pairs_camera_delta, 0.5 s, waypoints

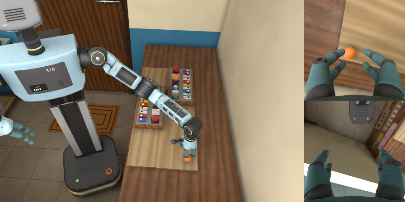R -504 149 802, 0 65 76, 95 -23 20, 112, tips 19 -66 131, 19 66 131, -19 66 131, -19 -66 131. L 175 253 1135, -2 65 76, -18 -75 63, 42, tips 19 29 131, 19 -29 131, -19 -29 131, -19 29 131. Base. Camera 1132, 0 -65 -76

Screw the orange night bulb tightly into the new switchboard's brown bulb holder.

R: position x=+0 y=-1 z=+1 rotation rx=+0.0 ry=+0.0 rz=+0.0 index index_x=+0 index_y=+0 index_z=+0 middle middle_x=+0 middle_y=+0 middle_z=+0 | L: position x=+11 y=+40 z=+27 rotation rx=-0.3 ry=+0.8 rz=-1.1 grip=+1 thumb thumb_x=+0 thumb_y=+0 thumb_z=+0 index index_x=+0 index_y=+0 index_z=+0 middle middle_x=+0 middle_y=+0 middle_z=+0 ring ring_x=+0 ring_y=+0 ring_z=+0 | base forward=+0 left=+0 turn_left=+0.0
